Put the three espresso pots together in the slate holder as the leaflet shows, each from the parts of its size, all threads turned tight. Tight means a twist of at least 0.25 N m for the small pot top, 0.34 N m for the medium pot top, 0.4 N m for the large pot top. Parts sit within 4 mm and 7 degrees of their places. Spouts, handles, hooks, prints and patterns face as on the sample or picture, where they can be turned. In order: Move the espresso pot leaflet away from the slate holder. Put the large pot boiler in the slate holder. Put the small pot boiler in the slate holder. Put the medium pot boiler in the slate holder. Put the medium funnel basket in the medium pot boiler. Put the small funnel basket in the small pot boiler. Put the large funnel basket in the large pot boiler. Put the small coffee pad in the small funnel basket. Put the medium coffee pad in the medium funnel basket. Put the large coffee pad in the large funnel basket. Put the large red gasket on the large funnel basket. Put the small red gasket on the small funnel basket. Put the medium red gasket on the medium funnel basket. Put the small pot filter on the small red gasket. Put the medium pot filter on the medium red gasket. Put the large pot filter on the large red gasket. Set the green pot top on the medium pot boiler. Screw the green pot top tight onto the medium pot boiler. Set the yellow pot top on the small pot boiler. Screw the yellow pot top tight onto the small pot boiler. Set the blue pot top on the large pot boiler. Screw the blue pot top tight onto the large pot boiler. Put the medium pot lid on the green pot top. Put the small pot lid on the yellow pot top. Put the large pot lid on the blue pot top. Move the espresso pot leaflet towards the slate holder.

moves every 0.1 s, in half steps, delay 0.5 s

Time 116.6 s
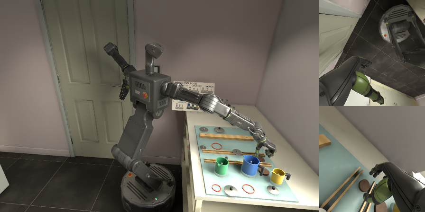C525 R660681470500600500600500509058t515511624i524583625m506583625r490540566l478539559e569599474 L418656645463530412504406466096t515512623i521394624m504394625r487393622l472396602e399558654

R498522502t500506500i500495500m500494500
R500520502i500495500
R500518502t500505500i500495500m500495500
Rt500504500i500495500m500495500
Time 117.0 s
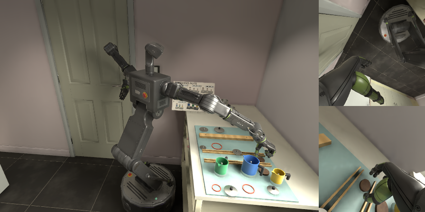C525 R659684471500600500600500509057t515511624i524583625m506583625r490540566l478539559e570600475 L418656645463530412504406466096t515512623i521394624m504394625r487393622l472396602e399558654

R500500502t500504500i500495500m500496500
Rt500504500
Rt500504500m500498500
Rt501508499i500496499m500496499r500500497l501500498
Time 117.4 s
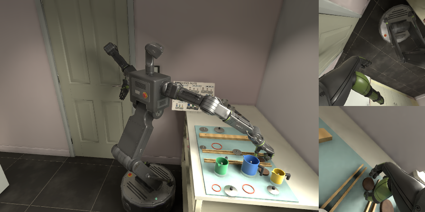C525 R659689471500600500600500509046t515516624i524578625m506577625r490540566l478539559e571603475 L418656645463530412504406466096t515512623i521394624m504394625r487393622l472396602e399558654

Rt501511498i499494499m500494498
R498496502t501508498i499495499m500496498r500500497l501501497
R498480504m500495499r500500497
R500462506t500506499m500496500r500500497l500500498
R500452522t500507499r500500497l500500498
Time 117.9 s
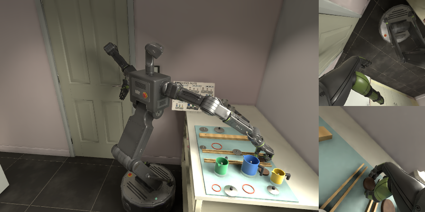C525 R659689471500600500600500509038t515520625i524573625m506573625r490540565l479539559e571603475 L418656645463530412504406466096t515512623i521394624m504394625r487393622l472396602e399558654

R500452544500498500500t500508499m500496499r500500497l500500498
R502464568t500507499i500496500m500497499l500501498
R503480590500496500500t500506499i500497500r500501498
R504490602t500505500
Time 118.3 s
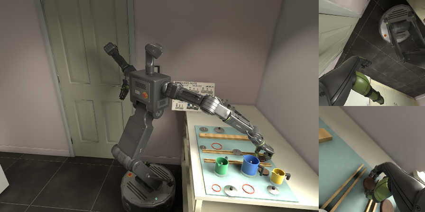C525 R659685471500600500600500509037t515520624i523573625m506572625r490540561l479540556e570601475 L418656645463530412504406466096t515512623i521394624m504394625r487393622l472396602e399558654

R505490606502498502500t500504500i500498500m500498500r499501500
R505490606502496502500t500503500m500499500r499501502l500500501
R504488604i500499500r500500503l500499502
R502488604500498500500t500502499r500500503l501499503
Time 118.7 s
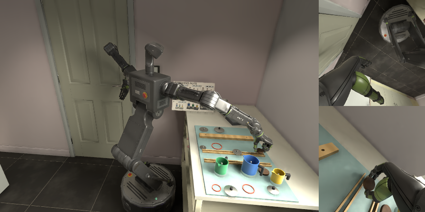C525 R660678484500600500599500511037t515520624i524572625m506572625r490540558l479541553e570593476 L418656645463530412504406466096t515512623i521394624m504394625r487393622l472396602e399558654

R504488604500496500500r500499503
R504490604t500502500l501500502
R504490604500496500500m500499499r500500502
R504488604l500500501
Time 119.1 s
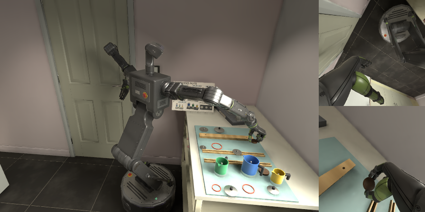C525 R661676507500600500599500513038t515519625i524573626m506572626r490541560l478540554e575592480 L418656646463530412504406466096t515512623i521394624m504394625r487393622l472396602e399558654

R504488602500496500500
R504488602
R504488602502496498500l500500501
R504490602e541556557
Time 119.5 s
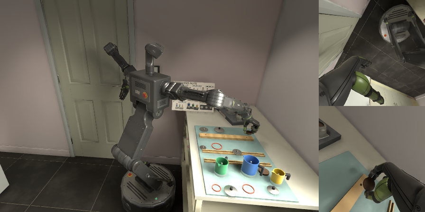C525 R662674530500600500599500516039t515519624i524573626m506572626r490541563l479540557e581599484 L418656646463530412504406466096t515512623i521394624m504394625r487393622l472396602e399558654

R504490602500496500500
R504488604r500499501
R504490604500496500500
R504488602
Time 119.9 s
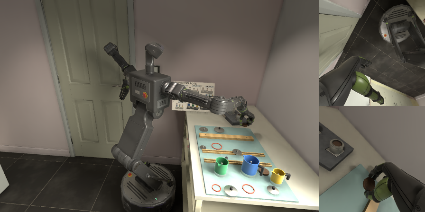C525 R664672553500600500598500518039t515519625i524573626m506572625r490541564l479540557e589612492 L418656646463530412504406466096t515512623i521394624m504394625r487393622l472396602e399558654

R504488602500496498500
R504490602
R502490600500498500500
R502488600500496500500t500502499
